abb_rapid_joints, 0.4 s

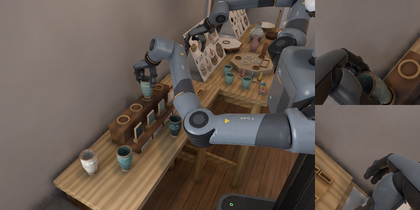R joints 60 135 -66 118 -87 48 -154, 435 -478 217, -1 -16 -99, 95 -31 4, 59, tips 17 9 124, 27 85 125, 6 85 125, -13 41 67. L joints 75 13 -54 80 47 -78 39, 621 -164 180, 0 2 -100, -83 55 1, 46, tips 17 -14 123, 26 -77 124, 6 -77 125, -14 -43 57. Torso joints 596. Camera 386 708 723, 17 -78 -60, -98 -20 -2
T_ROB_R: MoveAbsJ [60.1,135.0,-65.6,117.9,-86.7,47.7,-153.6], vmax, fine, tool0;
T_ROB_R: g_MoveTo 59.4;
T_ROB_R: Set_thumb [17.0,8.9,123.6];
T_ROB_R: Set_index [27.0,84.6,124.7];
T_ROB_R: Set_middle [5.6,85.0,124.7];
T_ROB_R: Set_ring [-13.1,40.5,66.5];
T_ROB_L: MoveAbsJ [75.4,13.3,-53.7,79.8,47.3,-77.8,39.2], vmax, fine, tool0;
T_ROB_L: g_MoveTo 46.4;
T_ROB_L: Set_thumb [17.3,-14.0,123.5];
T_ROB_L: Set_index [26.3,-77.0,124.4];
T_ROB_L: Set_middle [5.6,-76.7,124.9];
T_ROB_L: Set_ring [-13.6,-43.0,56.7];
Set_torso [595.9];

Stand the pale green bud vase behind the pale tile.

T_ROB_R: g_MoveTo 59.5;
T_ROB_R: Set_thumb [17.0,8.7,123.6];
T_ROB_R: Set_index [27.2,85.1,124.7];
T_ROB_R: Set_middle [5.6,85.3,124.6];
T_ROB_R: Set_ring [-13.4,40.7,66.0];
T_ROB_L: MoveAbsJ [74.8,13.2,-54.1,79.7,46.8,-77.1,39.3], vmax, fine, tool0;
T_ROB_L: g_MoveTo 31.4;
T_ROB_L: Set_thumb [18.7,-31.8,120.6];
T_ROB_L: Set_index [26.3,-69.8,123.4];
T_ROB_L: Set_middle [5.6,-66.3,122.5];
T_ROB_L: Set_ring [-13.5,-43.0,56.7];
